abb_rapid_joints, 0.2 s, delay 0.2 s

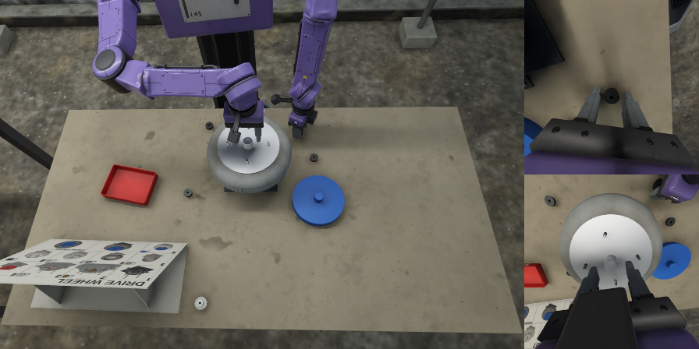R joints 81 6 105 79 -56 -128 -57, 497 51 203, 0 0 -100, 13 99 0, 50. L joints 131 2 4 123 -30 -11 91, 383 226 20, 0 0 -100, -82 57 0, 40. Torso joints 730. Base. Camera 968 67 957, -42 1 -91, 11 99 -3
T_ROB_R: MoveAbsJ [81.0,6.1,105.2,78.9,-56.5,-127.6,-57.0], vmax, fine, tool0;
T_ROB_R: g_MoveTo 49.9;
T_ROB_L: MoveAbsJ [131.3,2.1,4.5,123.4,-29.8,-10.8,91.3], vmax, fine, tool0;
T_ROB_L: g_MoveTo 39.6;
Set_torso [730.3];
Set_base [0.0,0.0,0.0];

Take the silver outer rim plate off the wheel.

T_ROB_R: MoveAbsJ [81.0,6.1,105.2,78.8,-56.5,-127.6,-57.0], vmax, fine, tool0;
T_ROB_L: MoveAbsJ [135.8,3.8,5.2,125.4,-28.4,-14.2,91.1], vmax, fine, tool0;
Set_base [0.1,0.0,0.0];
